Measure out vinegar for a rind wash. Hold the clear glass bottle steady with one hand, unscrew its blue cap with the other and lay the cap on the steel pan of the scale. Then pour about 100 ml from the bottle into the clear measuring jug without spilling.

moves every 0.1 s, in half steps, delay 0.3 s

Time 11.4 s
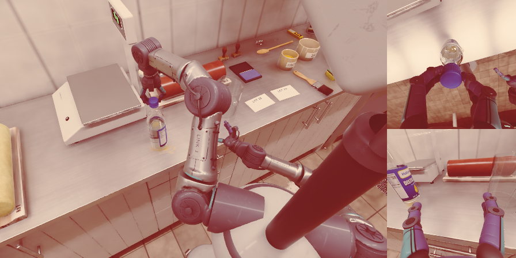C550 R526663385437518576577500564083t500450596i508549597m492549597e604662331 L475628387500600500600500506022t500517595i508485596m492483597e513588346

L565494515500534500500
L565496515500534500500
L565496515500532500500
L565494515500530500500
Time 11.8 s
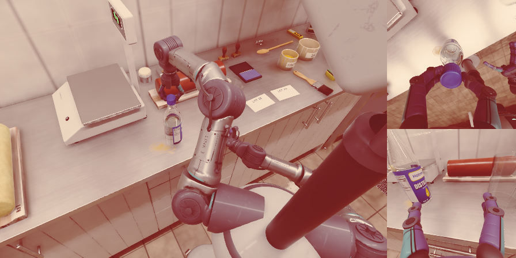C550 R526663385437518576577500564083t500450596i508549597m492549597e604662331 L489628390500600500598500481022t500517595i508485596m492483597e520589344

L565494515500524500500
L565496513500516500500
L560500513501508497500
R500500500 L552506511
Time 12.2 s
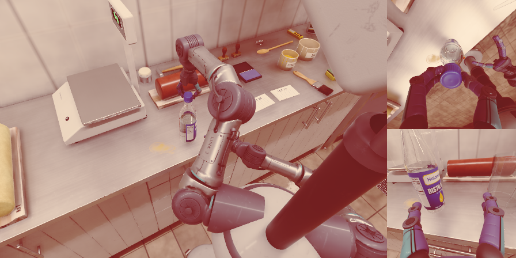C550 R526663385437518576577500564083t500450596i508549597m492549597e604662331 L503628394500600500591500459022t500517595i508485596m492483597e525590343

R494504506 L533510506500500500500
R486506515 L513512502
R473512529e463504503 L502508499
R462518541 L499502498
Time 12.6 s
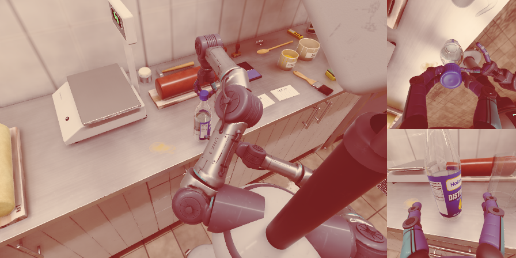C550 R526663385437518576577500564083t500450596i508549597m492549597e604662331 L514629397501600500589500454022t500517595i508485596m492483597e528592343

R459520549 L499498498
R460518548t500502500i500498500m500498500
R470512537t500505500i500495500m500495500
R480506523
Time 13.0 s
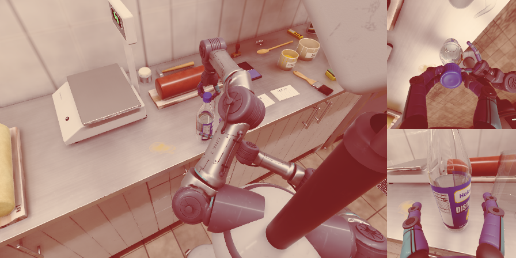C550 R521666391437517576577500564083t500450596i508549597m492549597e596662332 L516632397500600500589500455022t500517595i508485596m492483597e530593343

R490502509t500504500i500496500m500496500
Rt500504500i500496500m500496500
Rt500504500i500496500m500496500
Ri500496500m500496500
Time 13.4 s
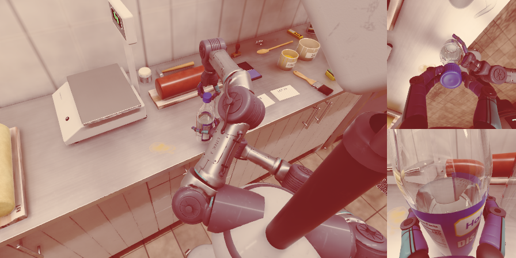C550 R514669400437517576577500564078t500455596i508544597m492544597e585659333 L516632397500600500589500455022t500517595i508485596m492482597e530593343

Rt500503500i500496500m500496500
R500500500i500496500m500496500
Rt500503500i500496500m500496500
Rt500503500i500496500m500496500
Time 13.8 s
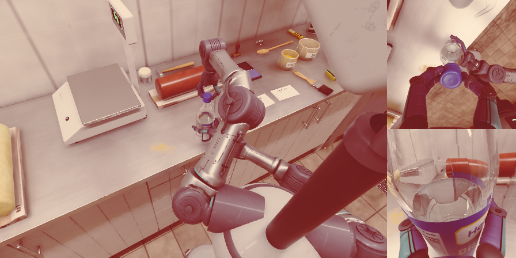C550 R514669400437517576577500564070t500459596i508540597m492540597e585659333 L516632397500600500589500455022t500517595i508485596m492482597e530593343

Rt500503500i500496500m500496500
Rt500503500i500496500m500496500
Rt500503500i500496500m500496500
Rt500503500i500496500m500496500
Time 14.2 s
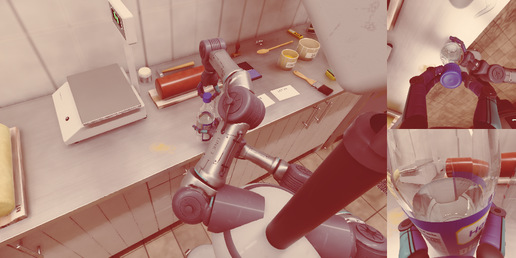C550 R514669400437518576577500564062t500462596i508536597m492536597e584659333 L516632397500600500589500455022t500517595i508485596m492483597e530593343

Rt500498500i500496500m500501500
Rt500507500i500495500m500495500
Rt500525497i500483498m500481498
Rt500540487i500472493m500470493
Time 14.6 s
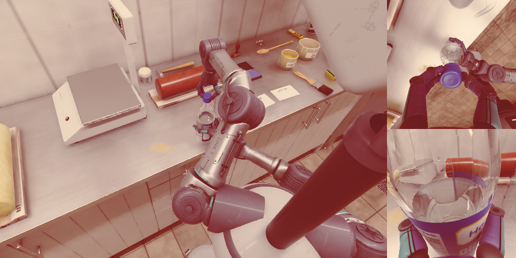C550 R514669400437518576577500564056t500464596i508532597m492532597e584659333 L516632397500600500589500455022t500517595i508485596m492483597e530593343

Rt500540484i500468490m500466490
R500498500t500536486 Lt500467477m500531482
hold
Ri500471492
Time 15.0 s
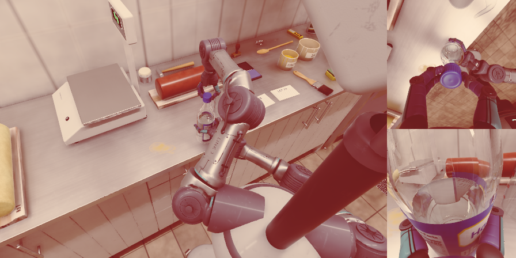C550 R514669400437517576577500564047t500471595i508528596m492530596e584659333 L516632397500600500589500455022t500517595i508485596m492483597e530593343

L499496498500502500500
hold
hold
hold
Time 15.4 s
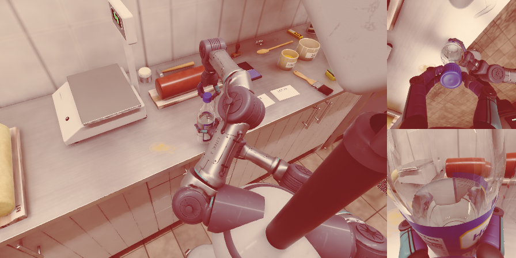C550 R514669400437517576577500564046t500471595i508527596m492529596e584659333 L516632397500600500589500455022t500517595i508485596m492483597e530593343

hold
hold
R501498496
hold
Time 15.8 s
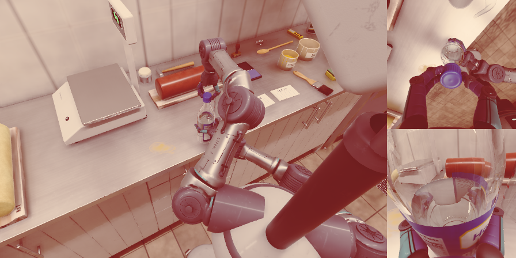C550 R514669400437517576577500564046t500471595i508527596m492529596e584659333 L516632397500600500589500454022t500517595i508485596m492483597e530593344

hold
hold
L501496497500480500500
L501496497500456500500
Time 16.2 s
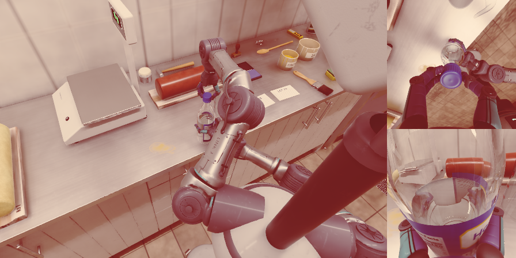C550 R514669400437517576577500564046t500471595i508527596m492529596e584659333 L516632397500600500589500454022t500517595i508485596m492483597e530593344

L499496498501426502500
R500498500 L499496498501404502500
L499496498500392500500e502502499
L499496498500388500500e498498501
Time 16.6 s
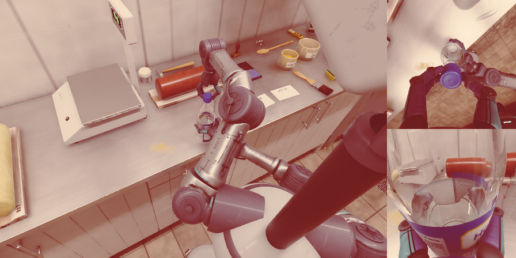C550 R514669399437517576577500564046t500471595i508527596m492529596e585659333 L516632397500600500597500474022t500517595i508485596m492483597e531594344

L499496498500388500500e498498501
L502496499500388500500e500500500
L502496499498388501500e498500501
L501496497498388501500
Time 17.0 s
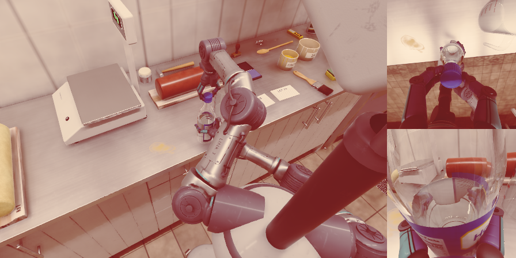C550 R514669400437517576577500564046t500471595i508527595m492529596e584659333 L516632397500600500587500550023t500517595i508485597m492483597e531595344

L499498498500390500500e499498498
L500498500500390500500
L502496499500390500500e497498499
L502498499501388502500
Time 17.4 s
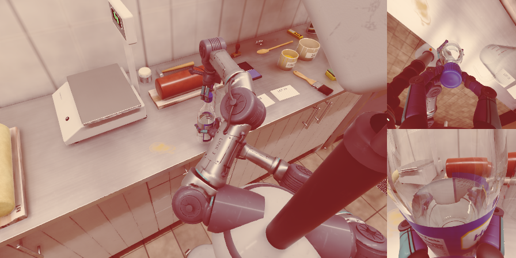C550 R514669400437517576577501564046t500471595i508527595m492529596e584659333 L516632397500600499524501597023t500517595i508485597m492483597e531595344

L500498500501388502500e499498498
L501498497500390500500
L499498498500390500500e497498499
L500498500500388500500
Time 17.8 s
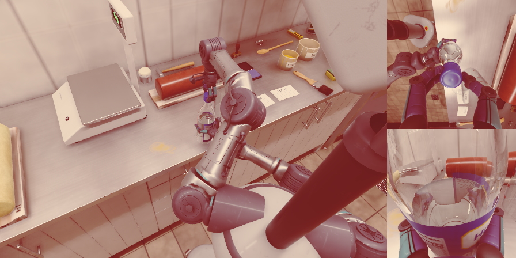C550 R514669400437517576577501564046t500471595i508527595m492529596e584659333 L516632397500600500455500589023t500518595i508485597m492483597e532595344

L500498500500388500500e497498499
L502498499501390502500e497496497
L500498500501390502500
L500498500500390500500e502500499
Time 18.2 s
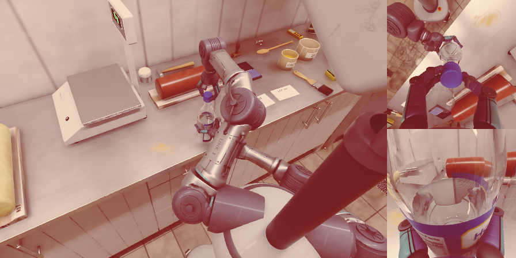C550 R514669400437517576577501564046t500471595i508527595m492529596e584659333 L516632397500600500404500529023t500518595i508485596m492483597e531595344

L500500500500390500500e500498500
L499500498498388501500e499498498
L501500497498388501500
L500500500500392500500e504506501
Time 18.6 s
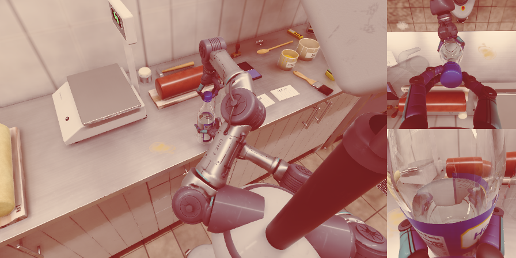C550 R514669400437517576577501564046t500471595i508527595m492529596e584659333 L516631397500600500418501443023t500518595i508485596m492483597e531595344

L500500500501412502500
L499498498500436500500
L499494498500466500500
L502488499500488500500
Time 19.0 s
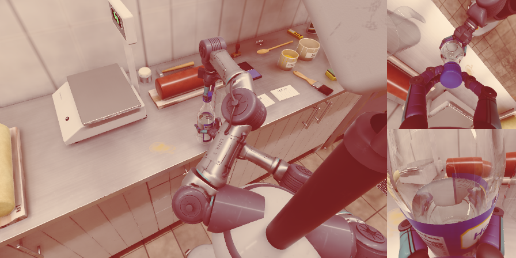C550 R514669400437517576577500564046t500471595i508527595m492529596e584659333 L516631397500600500475500403022t500518595i508485596m492483597e532595344

L502482499
L499480498
L499484498
L499488498
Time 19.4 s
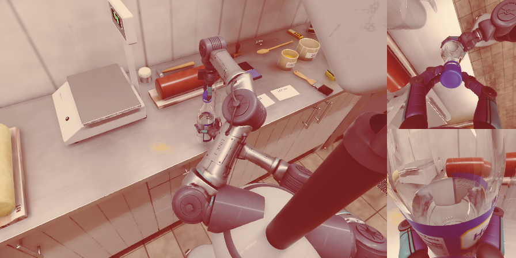C550 R514669400437517576577500564046t500471595i508527595m492529596e584659333 L516630397500600500505500400022t500518595i508485596m492483597e532596345

L500492500
hold
hold
hold
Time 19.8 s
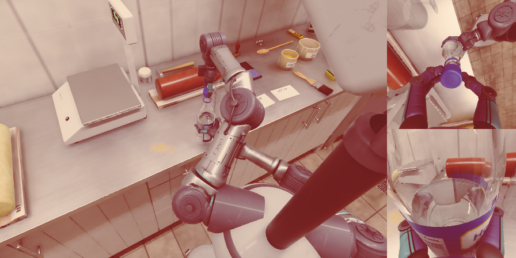C550 R514669400437517576577500564046t500471595i508527595m492529596e584659333 L516627397500600500505500400022t500518595i508485596m492483597e531595345

L499486498
Rt500528492i500477496m500476495 L494474500
Rt500510499i500492500m500491500 L464476507
Rt500499500i500500501m500500501 L433484514503504501500
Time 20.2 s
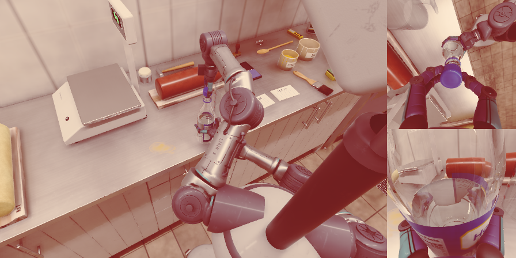C550 R514669400437517576577500564046t500471595i508527595m492529596e584659333 L516627397500600500504500400022t500518595i508485596m492483597e530595345

L412496519508514506500
Rt500501500i500500499m500500499 L402504520513524508500
Rt500502500i500500499m500500499 L400508521516530512500
Rt500500501i500502500m500502500 L398510521519534515500
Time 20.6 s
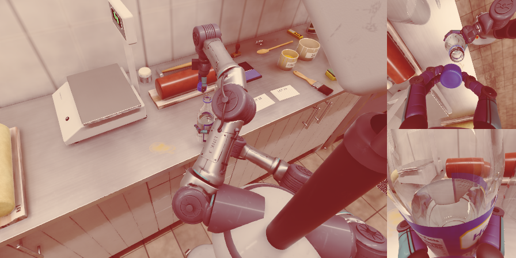C550 R514669400437517576577500564050t500468595i508529596m492530596e584659333 L509623399500600501503501400022t500518595i508485596m492483597e525594347

Rt500496501i500506501m500506501 L398512521519536519500e456494505
Rt500492501i500510501m500510500 L400514521519536519500
Rt500488500i500514500m500511500 L402520520517536520500
Rt500489500i500516499m500510500 L402528520515534522500
